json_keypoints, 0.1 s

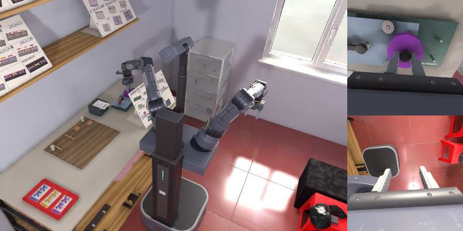R 296 -365 306, 0 0 -100, -1 -100 0, 62. L 383 666 94, 0 0 -100, 100 7 0, 25. Base. Camera -1192 -511 1441, 69 33 -64, 46 -89 4
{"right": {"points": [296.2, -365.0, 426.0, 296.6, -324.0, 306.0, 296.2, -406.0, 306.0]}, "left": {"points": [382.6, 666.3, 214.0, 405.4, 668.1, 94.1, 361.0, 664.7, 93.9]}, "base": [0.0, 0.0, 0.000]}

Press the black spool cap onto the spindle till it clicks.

{"right": {"points": [296.1, -364.9, 426.1, 296.6, -323.9, 306.1, 296.1, -405.9, 306.1]}, "left": {"points": [382.3, 666.2, 211.4, 400.6, 667.7, 91.5, 365.2, 665.0, 91.3]}, "base": [0.0, 0.1, 0.000]}
